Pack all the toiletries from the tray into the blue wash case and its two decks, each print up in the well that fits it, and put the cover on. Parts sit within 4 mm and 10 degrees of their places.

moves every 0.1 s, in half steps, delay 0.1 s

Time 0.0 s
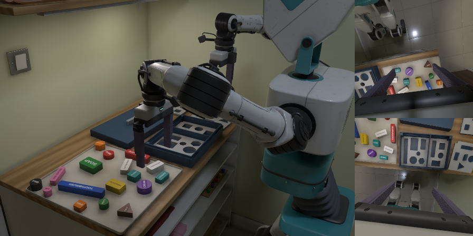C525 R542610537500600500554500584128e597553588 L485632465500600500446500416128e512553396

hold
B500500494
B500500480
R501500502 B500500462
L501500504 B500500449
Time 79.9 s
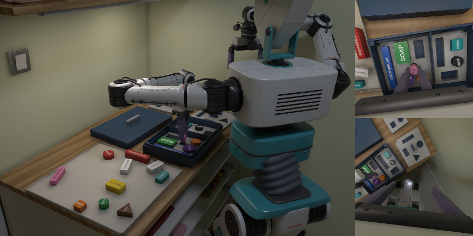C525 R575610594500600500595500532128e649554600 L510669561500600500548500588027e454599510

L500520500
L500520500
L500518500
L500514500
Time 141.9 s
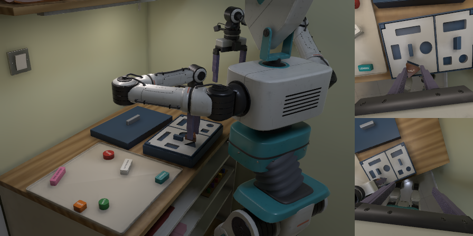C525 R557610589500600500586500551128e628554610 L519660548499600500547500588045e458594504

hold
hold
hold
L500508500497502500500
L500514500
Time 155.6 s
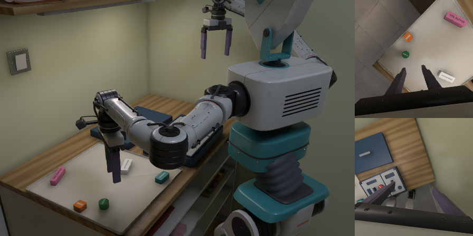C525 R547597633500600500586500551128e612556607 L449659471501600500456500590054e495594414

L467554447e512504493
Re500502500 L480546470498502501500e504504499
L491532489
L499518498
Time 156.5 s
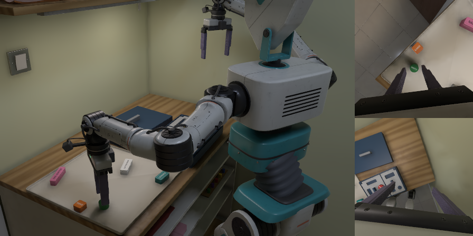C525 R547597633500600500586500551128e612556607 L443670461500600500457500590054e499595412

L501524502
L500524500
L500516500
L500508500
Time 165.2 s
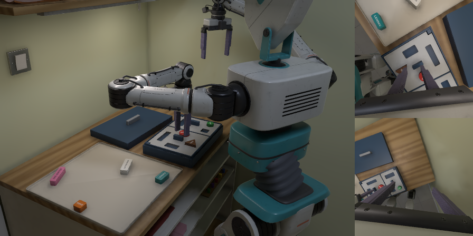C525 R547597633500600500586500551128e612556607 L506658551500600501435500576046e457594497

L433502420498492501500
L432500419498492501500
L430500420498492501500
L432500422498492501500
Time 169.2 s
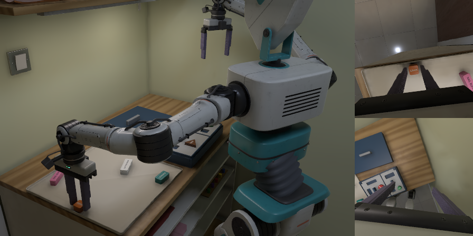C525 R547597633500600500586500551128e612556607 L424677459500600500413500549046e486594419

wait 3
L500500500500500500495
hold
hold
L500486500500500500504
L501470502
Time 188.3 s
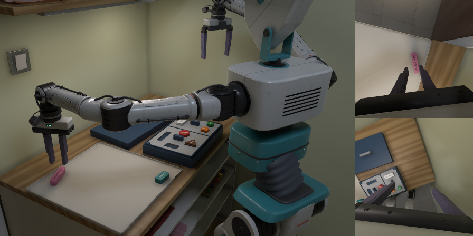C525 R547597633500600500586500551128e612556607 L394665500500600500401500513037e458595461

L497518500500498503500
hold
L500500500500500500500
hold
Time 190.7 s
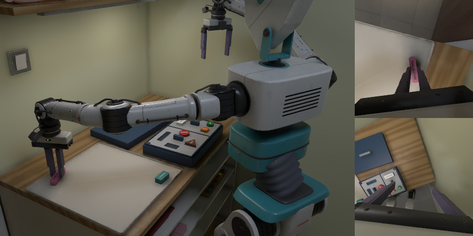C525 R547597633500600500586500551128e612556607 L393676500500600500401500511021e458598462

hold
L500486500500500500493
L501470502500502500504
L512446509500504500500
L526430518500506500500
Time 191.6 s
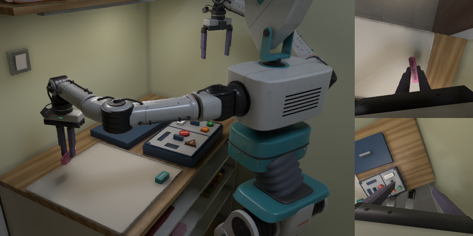C525 R547597633500600500586500551128e612556607 L406658508499600500402499518021e460595456

L587486559500510497500
L587494559500508497500
L588498561500508497500
L588500561500510497500
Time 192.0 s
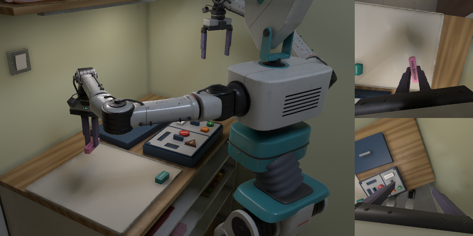C525 R547597633500600500586500551128e612556607 L427655522499600499403499526021e460594455

Re500500500 L588502561502510499500e492494522
L587502559502508499500
L585500561500508497500
L587502559500510497500
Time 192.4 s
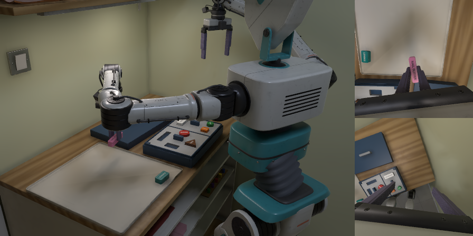C525 R547597633500600500586500551128e612556607 L447655536499600500405499533021e458594462

L587500559502510499500
L587498559500508500500
L587500559499508498500e489498567
L585502561500510497500e492496572
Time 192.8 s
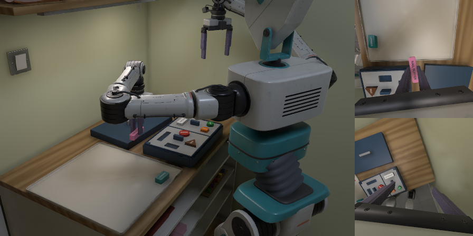C525 R547597633500600500586500551128e612556607 L464655547499600499408499538021e456594471

L585500561502510499500e495498575
L583502557502508499500e500500578
L572510550502508499500e504502570
L556520540500506500500e507506558
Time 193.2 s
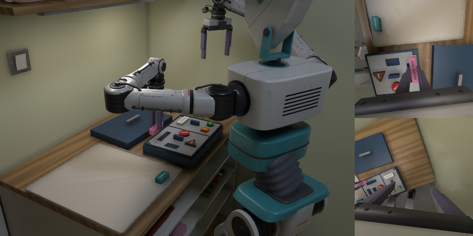C525 R547597633500600500586500551128e612556607 L483655560500600500411500545021e455594488

L533526523500504500500
L512528509502502499500
L500518500
L499506498
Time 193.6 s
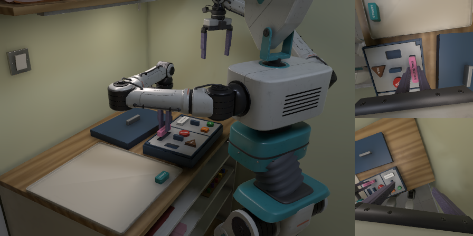C525 R547597633500600500586500551128e612556607 L489661564500600500412500547021e457596496

L500500500
hold
hold
L500506500
L500512500
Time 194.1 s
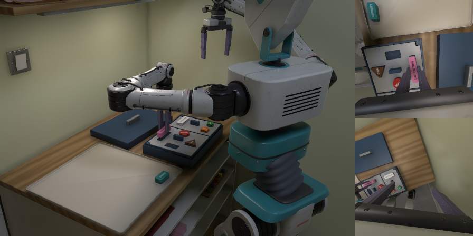C525 R547597633500600500586500551128e612556607 L489661564500600500412500547021e456596496

L500516500
L500516500
L500516500500502500500
L500514500
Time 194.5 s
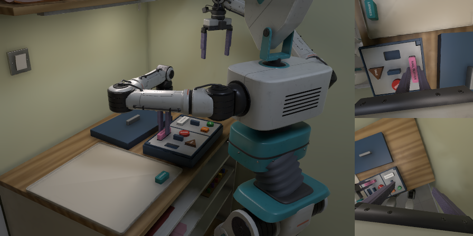C525 R547597633500600500586500551128e612556607 L489664564500600500412500547021e456597496

L500512500
L500510500
hold
hold
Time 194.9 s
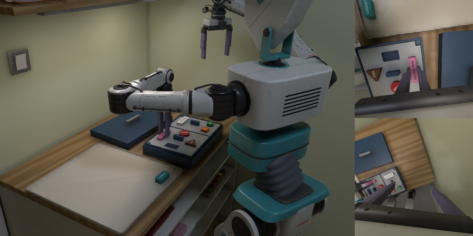C525 R547597633500600500586500551128e612556607 L489667564500600500412500548021e457598496

L500502500500500500521
hold
hold
hold
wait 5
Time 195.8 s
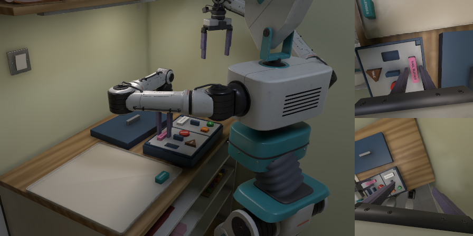C525 R547597633500600500586500551128e612556607 L489667564500600500412500548042e457599496

hold
L500486500
L500472497
L500458490503500498500
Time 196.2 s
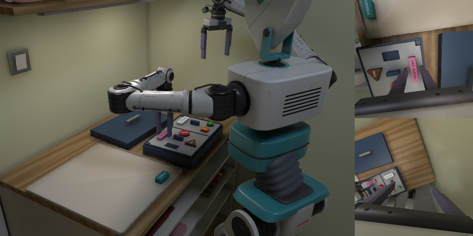C525 R547597633500600500586500551128e612556607 L489664564500600500412500548042e456597496

L500450477506500495500
L502462448512502493500
L503482419515504491500
L502494405514504489500
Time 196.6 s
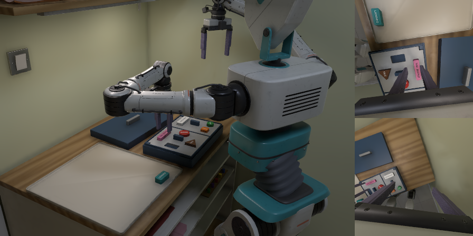C525 R547597633500600500586500551128e612556607 L489657555504600507413500549042e455595486

L504498404514504489500
L504500404517504489500
L502500402517504489500
L502500402514504489500e592486348
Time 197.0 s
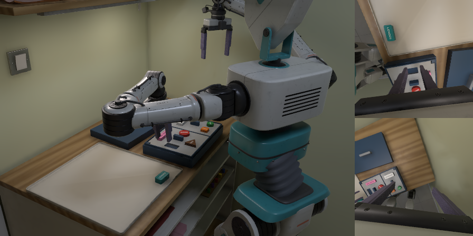C525 R547597633500600500586500551128e612556607 L489656534512597520414500552042e461594452

L502502402514504489500e613492359
L502510405517502489500
L503522409517502489500
L503540422514504492500
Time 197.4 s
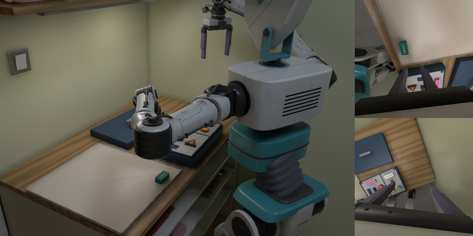C525 R547597633500600500586500551128e612556607 L490658512521592532416501554042e486592420

L500550442512504493500e580506463
L500544467509502495500e545508480
L499530486506502498500
L498516497
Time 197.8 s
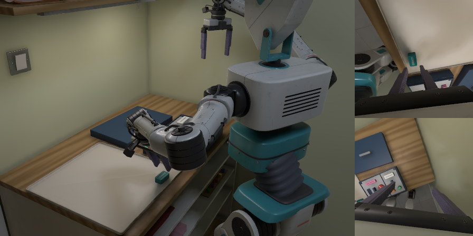C525 R547596633500600500586500551128e612556607 L490668501527587541417500556042e506592409

L500506500
hold
hold
L500512500
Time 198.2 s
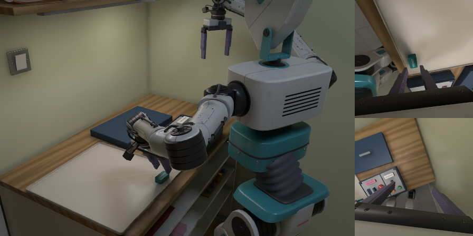C525 R547597633500600500586500551128e612556607 L490668501527588540417500556042e505592409

L500524500499498498500
L500526500
L500524500
L500518500
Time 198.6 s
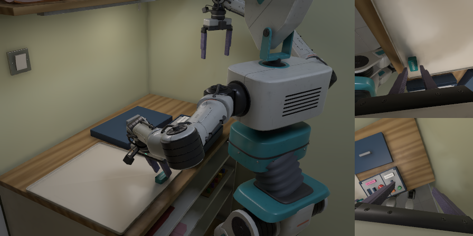C525 R547597633500600500586500551128e612556607 L490673502527587540416501555042e504592410

L500510500
L500504500
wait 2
L500500500500500500483
hold
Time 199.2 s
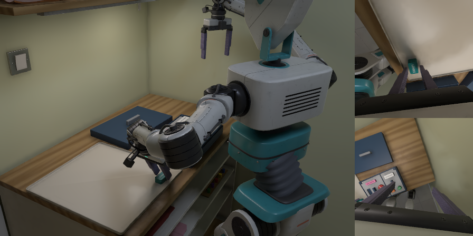C525 R547597633500600500586500551128e612556607 L490675502527588540416501555042e502592410

hold
hold
hold
hold
L500500500500500500496
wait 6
L500486500500500500504
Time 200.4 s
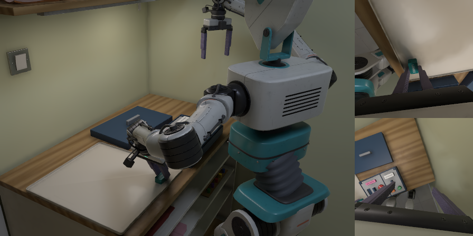C525 R547597633500600500586500551128e612556607 L490675502527588540416501555029e502592410

L500472500500504500500
L503464500500516500500
L505458504500528500500e482510506
L505454509500534500500
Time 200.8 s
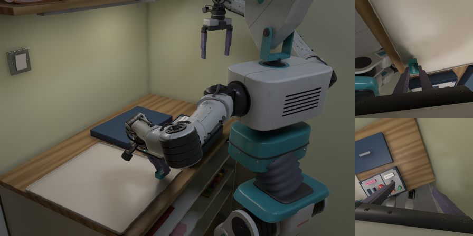C525 R547597633500600500586500551128e612556607 L491667502531588537423500564029e501592411

L505452516502536499500
L508456524502538499500
L509464531500538500500
L509470538500538500500
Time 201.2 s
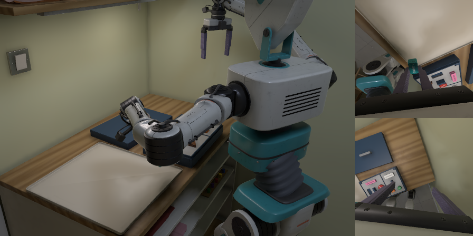C525 R547597633500600500586500551128e612556607 L492658507540588526445500583029e489593418

L510476543500538500500
L512484544500536500500
L510490545502536499500
L508494547502538499500
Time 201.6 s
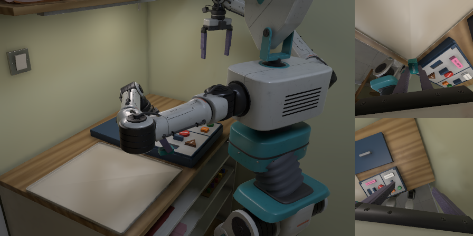C525 R547597633500600500586500551128e612556607 L495654515546588515468500595029e476594428

L508498547500538500500
L510500548500536500500
L510500548501536502500
L508500547501536502500
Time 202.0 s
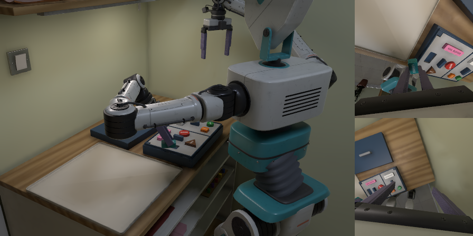C525 R547597633500600500586500551128e612556607 L497653526549587501497501600029e463594447

L507500545500536500500
L506504546502538499500e474498591
L506508546502538499500e482496588
L505516539501534502500
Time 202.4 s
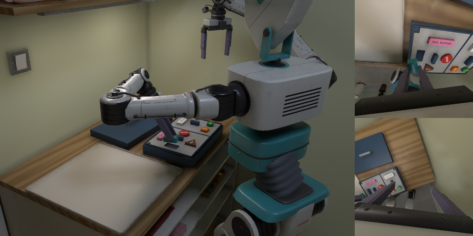C525 R547597633500600500586500551128e612556607 L498654536547587487526500596029e456594468

L505524529501530502500
L502524516500522500500
L499518506500514500500
hold
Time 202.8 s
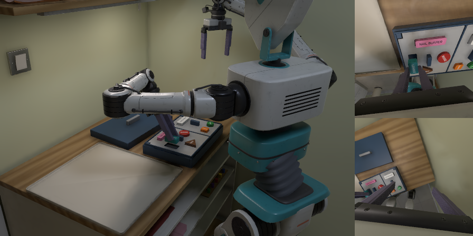C525 R547597633500600500586500551128e612556607 L499659542543587477546500589029e455596483

L500502500
hold
hold
L498506501500502500500
L498514501
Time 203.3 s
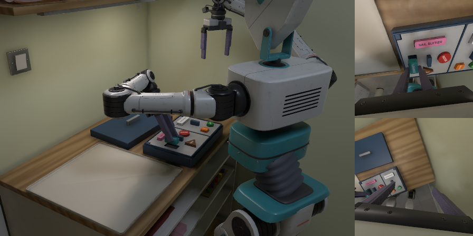C525 R547597633500600500586500551128e612556607 L499659542543587477547500588029e455596483

L498518501
L500518500501500502500
L500518500
L500516500
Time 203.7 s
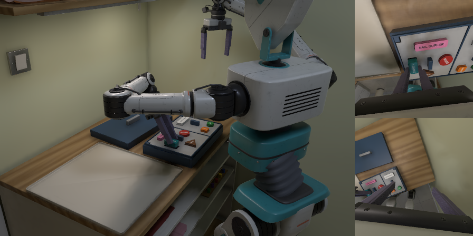C525 R547597633500600500586500551128e612556607 L499663542543588477548500588029e455597484

L500512500
L500510500
hold
hold
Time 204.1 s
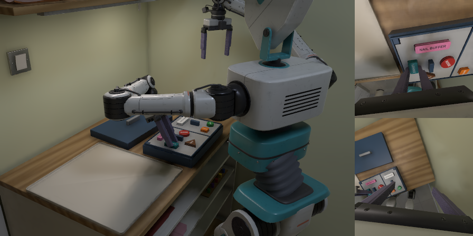C525 R547597633500600500586500551128e612556607 L499666542542588477548500588029e455598484

hold
L500500500500500500510
L500500500500500500508
hold
hold
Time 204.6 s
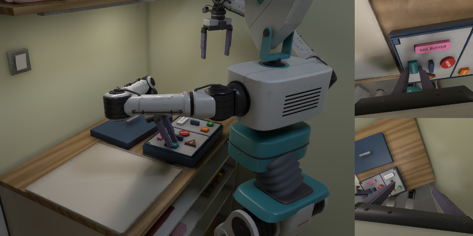C525 R547597633500600500586500551128e612556607 L499666542542588477548500588039e455598484

hold
hold
hold
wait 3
L500486500
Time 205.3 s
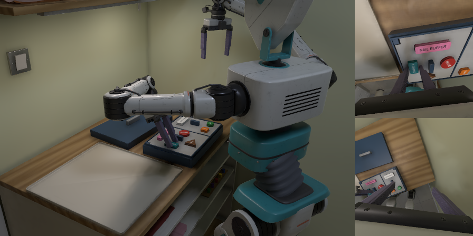C525 R547597633500600500586500551128e612556607 L499666542542588477548500588037e455598484

L498472501498498501500
L491466512496488505500
L481464525494478512500
L469472539492472516500e500478526
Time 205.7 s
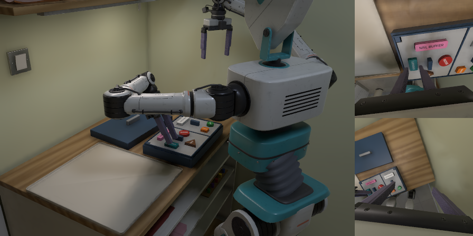C525 R547597633500600500586500551128e612556607 L498661543541588478544502590037e455597484

L461486551492468516500e503482533
L458496553492468516500e504484538
L458500553493468518500e505490542
L456500554493468518500e506490541
